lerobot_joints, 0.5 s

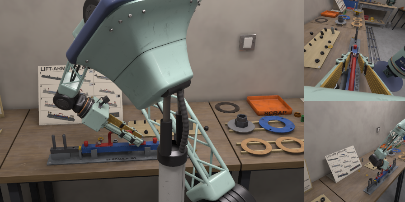R joints -11 41 105 -39 77 153, 656 -87 84, -36 -70 -61, -89 45 0, 35. Torso joints 17. Base. Camera -490 549 869, 77 -48 -42, -53 -85 0
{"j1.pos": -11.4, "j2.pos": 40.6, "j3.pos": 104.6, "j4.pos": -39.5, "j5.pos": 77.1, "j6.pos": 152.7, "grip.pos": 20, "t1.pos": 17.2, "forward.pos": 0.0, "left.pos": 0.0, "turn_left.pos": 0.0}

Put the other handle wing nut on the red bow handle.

{"j1.pos": -11.2, "j2.pos": 40.5, "j3.pos": 104.8, "j4.pos": -39.2, "j5.pos": 76.2, "j6.pos": 152.5, "grip.pos": 0, "t1.pos": 17.0, "forward.pos": -0.1, "left.pos": 0.1, "turn_left.pos": 0.0}
